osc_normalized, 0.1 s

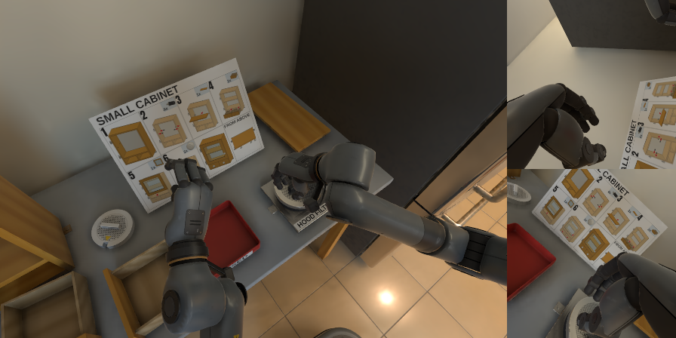R 540 -28 156, 1 0 -100, 97 23 1, 28, tips 17 25 124, 25 69 125, 6 69 125, -15 69 121. L 592 199 293, 94 10 -33, -32 64 -70, 28, tips 17 -24 124, 26 -69 125, 6 -69 125, -15 -69 121. Base. Camera 271 210 745, 50 -26 -82, -47 -88 -1

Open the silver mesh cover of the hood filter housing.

[0.000, 0.000, 0.000, 0.000, 0.000, 0.000, 0.42, 0.000, 0.000, 0.000, 0.000, 0.000, 0.000, 0.000, 0.000, 0.000, 0.000, 0.000, 0.000, -0.004, -0.049, -0.049, -0.119, 0.097, -0.007, 0.42, 0.000, 0.000, 0.000, 0.000, 0.000, 0.000, 0.000, 0.000, 0.000, 0.000, 0.000, 0.000, 0.000, 0.000, 0.000]
